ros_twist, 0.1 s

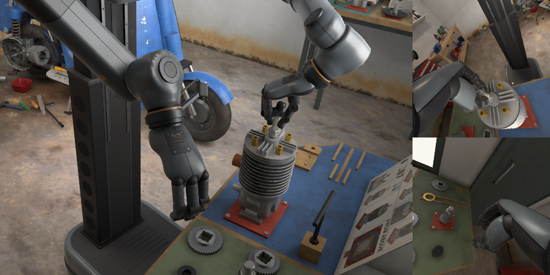R 556 -338 263, -1 0 -100, 94 -34 -1, 28, tips 17 24 124, 26 69 125, 6 69 125, -15 69 121. L 525 -14 280, 0 1 -100, 87 50 0, 1, tips 17 -33 123, 24 -57 125, 6 -44 67, -13 -40 59. Base. Camera 910 -751 755, -51 66 -55, 75 66 9

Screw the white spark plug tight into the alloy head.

right_twist: {linear: {x: -0.001, y: -0.002, z: -0.003}, angular: {x: 0.00, y: 0.00, z: 0.00}}
right_gripper: {position: 0.028}
right_thumb: {thumb_x: 0.000, thumb_y: 0.000, thumb_z: 0.000}
right_index: {index_x: 0.000, index_y: 0.000, index_z: 0.000}
right_middle: {middle_x: 0.000, middle_y: 0.000, middle_z: 0.000}
right_ring: {ring_x: 0.000, ring_y: 0.000, ring_z: 0.000}
left_twist: {linear: {x: 0.004, y: 0.001, z: -0.001}, angular: {x: -0.02, y: 0.00, z: 0.73}}
left_gripper: {position: 0.002}
left_thumb: {thumb_x: -0.005, thumb_y: 0.021, thumb_z: 0.003}
left_index: {index_x: 0.000, index_y: 0.000, index_z: 0.000}
left_middle: {middle_x: 0.000, middle_y: 0.000, middle_z: 0.000}
left_ring: {ring_x: 0.000, ring_y: 0.000, ring_z: 0.000}
cmd_vel: {linear: {x: 0.000, y: 0.000}, angular: {z: 0.00}}
